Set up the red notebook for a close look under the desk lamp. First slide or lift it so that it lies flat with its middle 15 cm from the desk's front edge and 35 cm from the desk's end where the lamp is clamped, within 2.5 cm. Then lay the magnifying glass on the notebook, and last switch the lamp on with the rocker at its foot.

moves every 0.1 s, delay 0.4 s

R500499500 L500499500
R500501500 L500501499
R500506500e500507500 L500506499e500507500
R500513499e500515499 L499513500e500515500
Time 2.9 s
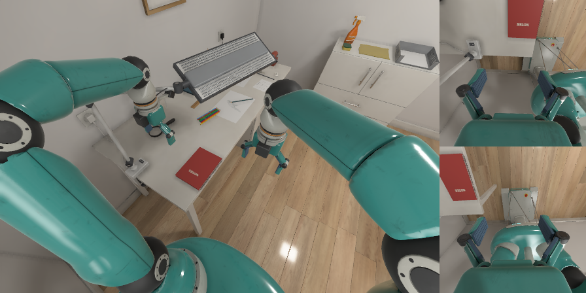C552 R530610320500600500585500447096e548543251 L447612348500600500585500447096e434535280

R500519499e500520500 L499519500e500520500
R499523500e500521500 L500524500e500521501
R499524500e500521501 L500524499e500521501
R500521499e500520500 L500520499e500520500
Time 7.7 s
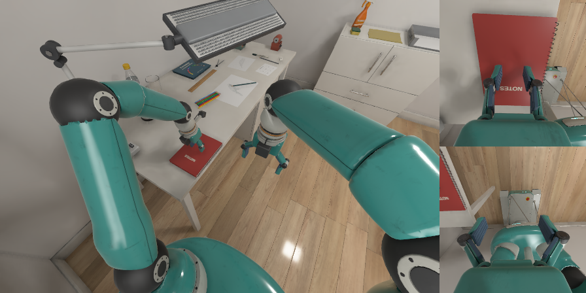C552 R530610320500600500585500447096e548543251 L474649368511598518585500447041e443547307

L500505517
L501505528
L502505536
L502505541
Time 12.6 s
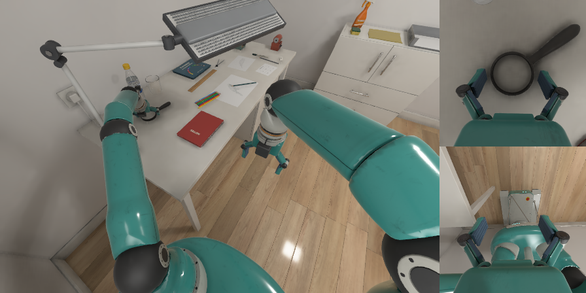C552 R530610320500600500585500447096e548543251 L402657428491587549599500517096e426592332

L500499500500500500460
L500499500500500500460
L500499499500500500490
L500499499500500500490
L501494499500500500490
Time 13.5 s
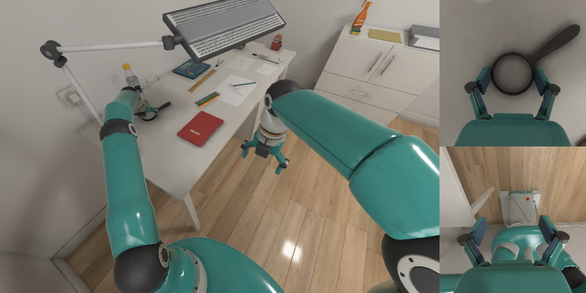C552 R530610320500600500585500447096e548543251 L402656428491587549599500517082e426591332

L502488499
L501494499
L500497500
hold
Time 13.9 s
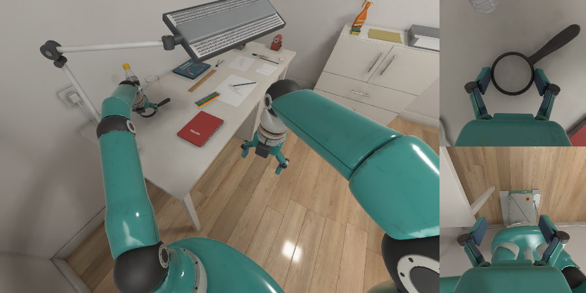C552 R530610320500600500585500447096e548543251 L403647428491586549599500517082e427586330

hold
L509498495
L520498489
L532496482
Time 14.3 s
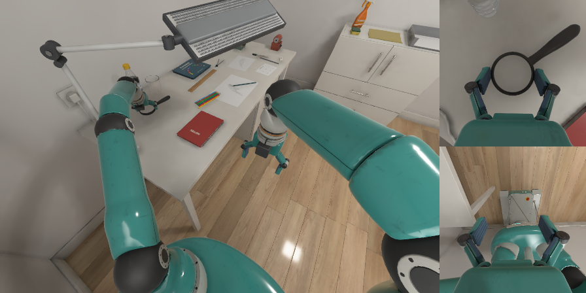C552 R530610320500600500585500447096e548543251 L403645428491587549599500517082e428585330

L540497478
L545497476
L546498475499501500500
L546498475
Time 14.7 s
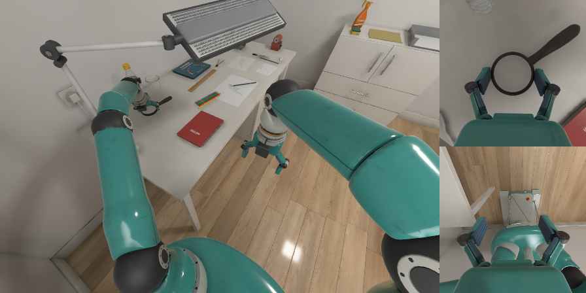C552 R530610320500600500585500447096e548543251 L409645425491586550599500517082e429575327

L545498476500501499500
L545498476
L545498476
L545498476
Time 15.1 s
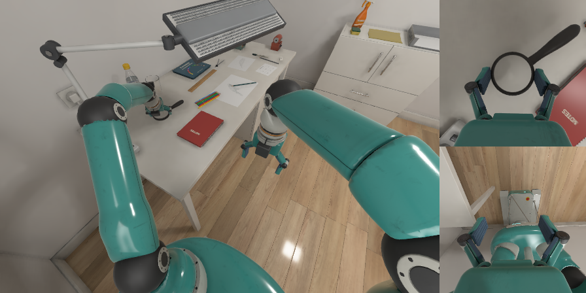C552 R530610320500600500585500447096e548543251 L429645414491586550599501516082e435562320

L544499476
L538505479
L530513484
L518518490
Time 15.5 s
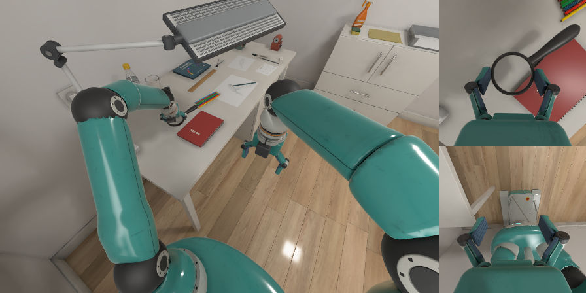C552 R530610320500600500585500447096e548543251 L451645403492586550599501516082e441555315

L509517495499501499500
L503511498
L501505499
hold
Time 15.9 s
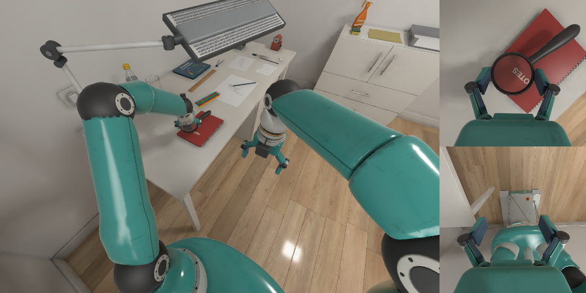C552 R530610320500600500585500447096e548543251 L465650396492586550599501516082e446554316

hold
hold
L499500499500500500514
hold
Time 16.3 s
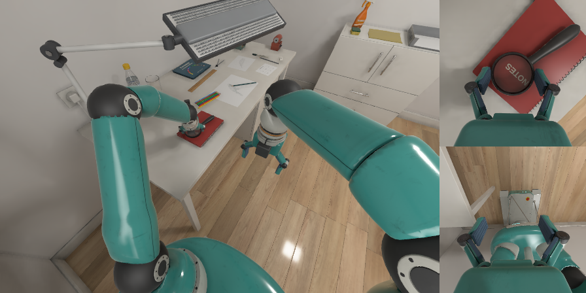C552 R530610320500600500585500447096e548543251 L466653396493587549599500515082e447555318

hold
hold
L500498500
hold
L500495500
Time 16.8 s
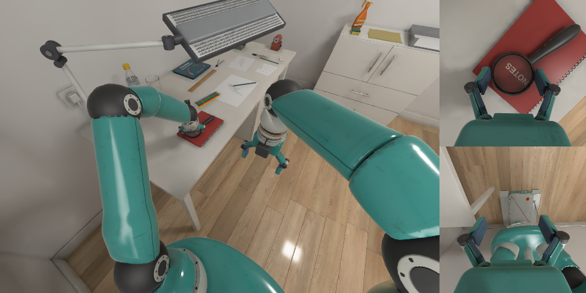C552 R530610320500600500585500447096e548543251 L466654395493587549599500515090e447556318

L500488500
L500481500
L500477499
L500478499
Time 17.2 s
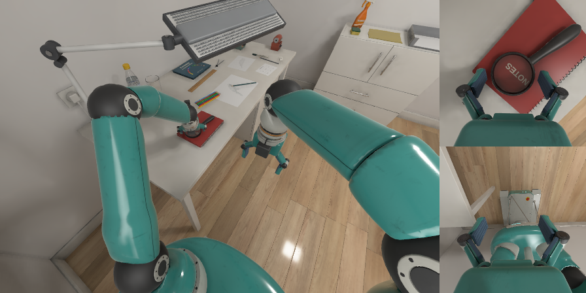C552 R530610320500600500585500447096e548543251 L466653395493587549599500515096e447555317

L500483500
L500490500
hold
L499498500
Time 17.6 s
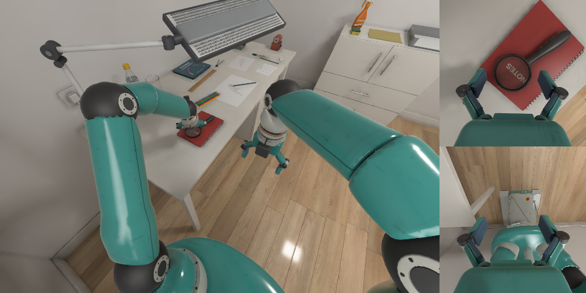C552 R530610320500600500585500447096e548543251 L466645395493587549599500515096e446552313

hold
hold
L493498499500496500460
L486498498499492501460
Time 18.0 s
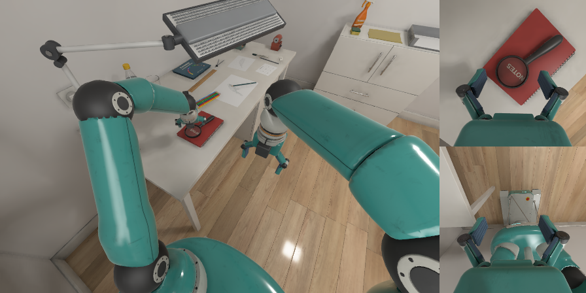C552 R530610320500600500585500447096e548543251 L466642395493587549599500515096e446551312

L478498497499488501460
L471498496498484500460
L468498496498483500460
L468498496498483501471
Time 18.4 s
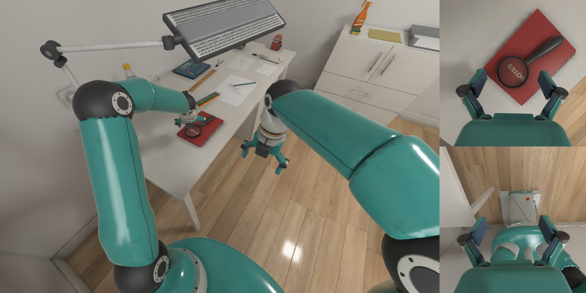C552 R530610320500600500585500447096e548543251 L464642395491587549598500519095e446551312

L469498496498482501500
L469498496498482501500
L468498495498482501500
L468498495498483501500
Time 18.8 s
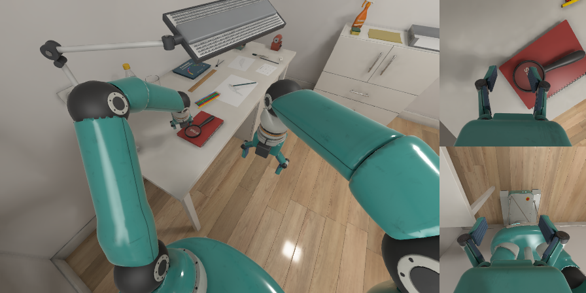C552 R530610320500600500585500447096e548543251 L451642394480588543591501541047e443551312

L469498496498483501500
L469498496498482500500
L469498496497482500500
L468498495497483501500
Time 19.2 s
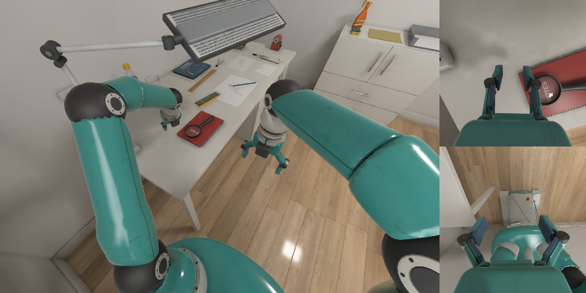C552 R530610320500600500585500447096e548543251 L437641392468589533577504564039e441553313

L469498495498483501500
L469498495498482501500
L469498495498482501500
L469499493498483501500
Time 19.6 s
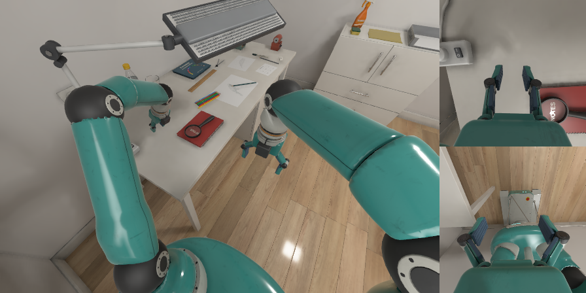C552 R530610320500600500585500447096e548543251 L422641390460590518555507583039e438556316

L471499486498485501500
L474500480498487501500
L481500479499490501500
L488500482499493500500
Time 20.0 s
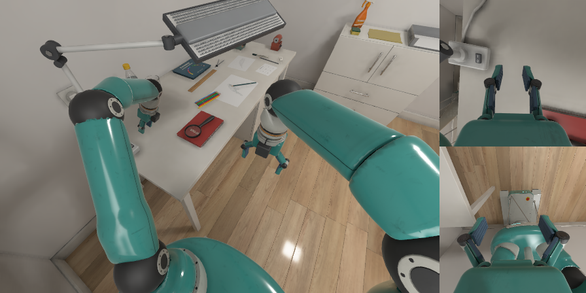C552 R530610320500600500585500447096e548543251 L410641388457590506533510594039e434561319

L493500488500496500500
L496500494
hold
hold
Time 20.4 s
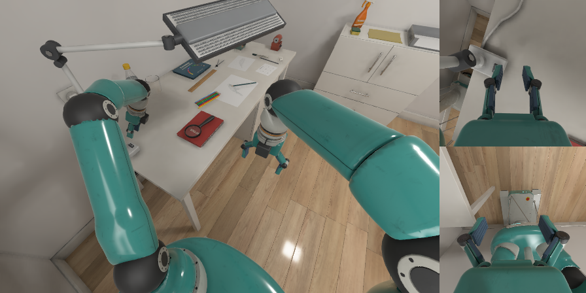C552 R530610320500600500585500447096e548543251 L400642380456590496516513598039e431560317

hold
L498500495500500500460
L495501490
L494502487
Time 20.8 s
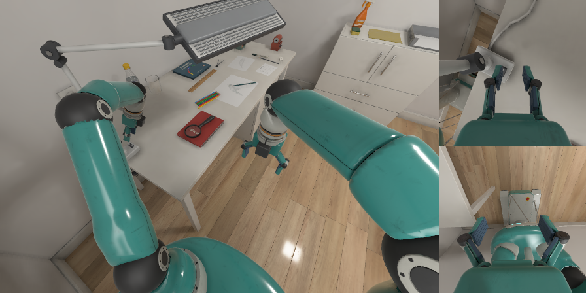C552 R530610320500600500585500447096e548543251 L399642378456590495514512598039e430559316

L494503488
L496505492
L498507496
L499508498
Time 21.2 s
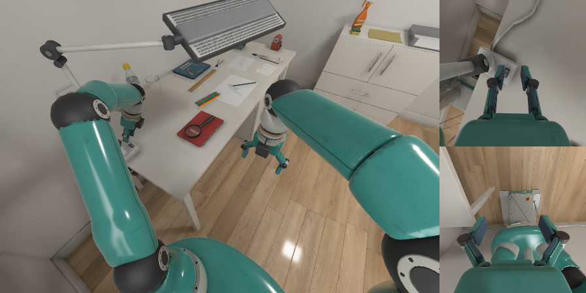C552 R530610320500600500585500447096e548543251 L397643374456590495514512598020e429558314

L499506499
L499505499
L500505500
hold
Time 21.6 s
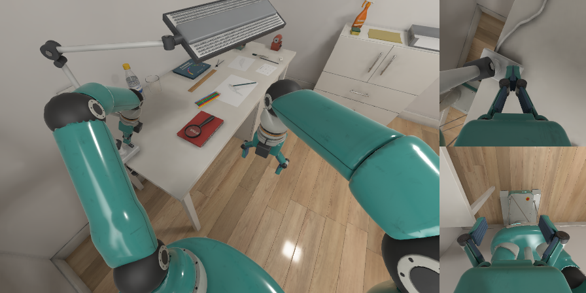C552 R530610320500600500585500447096e548543251 L396646372456590495514513598000e428558313

L501500500
L501494500
L502487502
L505482508
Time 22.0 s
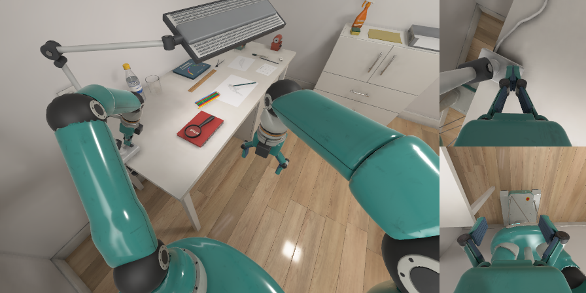C552 R530610320500600500585500447096e548543251 L396648372456589495514512598000e428558314

L508482513
L508487513
L506492510
hold
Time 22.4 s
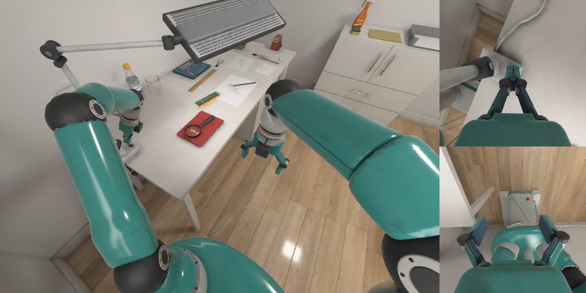C552 R530610320500600500585500447096e548543251 L398642375456590495514512598000e429557314

hold
hold
L510494502500500500540
L520489503500503499540
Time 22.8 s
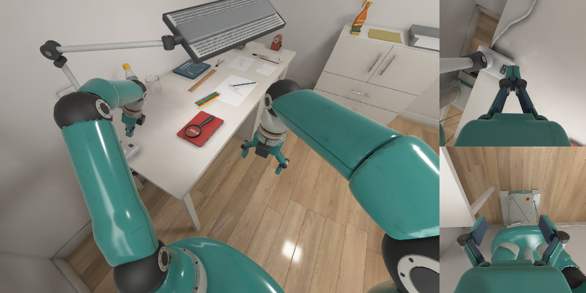C552 R530610320500600500585500447096e548543251 L400640378456590495514513598000e431559315

L521488496500509497540
L517490487501515495540
R499498499 L513491483502518494540
L512491482501518494540
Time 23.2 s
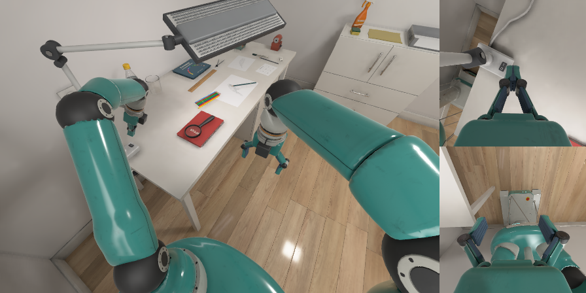C552 R530610320500600500585500447096e548543251 L405637379457590496518512598008e432557315

L511491482501518494540
L511491482501518494540
L510491482501517495500
L510492484501515495500
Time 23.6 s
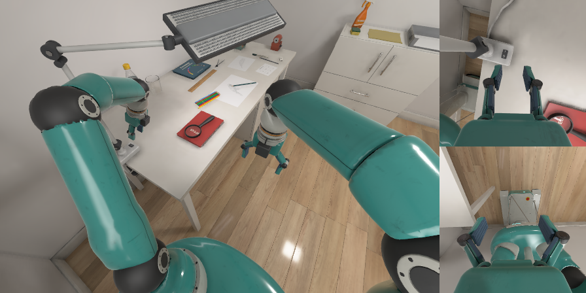C552 R530610320500600500585500447096e548543251 L411634373463593507540509591056e432548304

L508494488501512496500
L505496491501509497500
L503497495500505498500
L501498497500502499500
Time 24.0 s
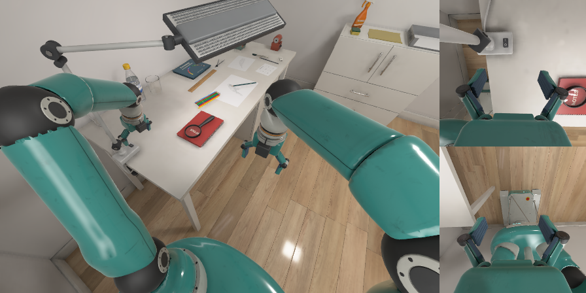C552 R530610320500600500585500447096e548543251 L415631365474595517563503578096e431541292

L501499499500501499500
hold
hold
hold
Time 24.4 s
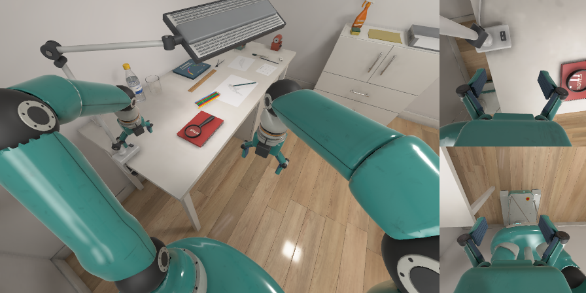C552 R530610320500600500585500447096e548543251 L417630362479596520570501572096e431539288

hold
hold
hold
hold
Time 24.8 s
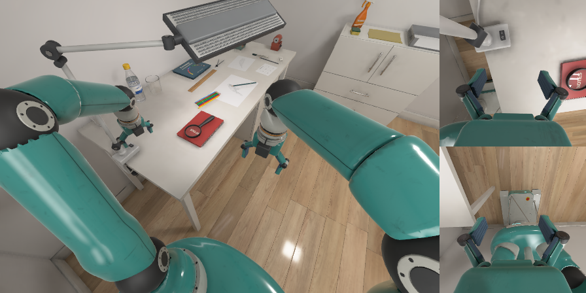C552 R530610320500600500585500447096e548543251 L417630362479596520570500572096e431539288

hold
hold
hold
hold
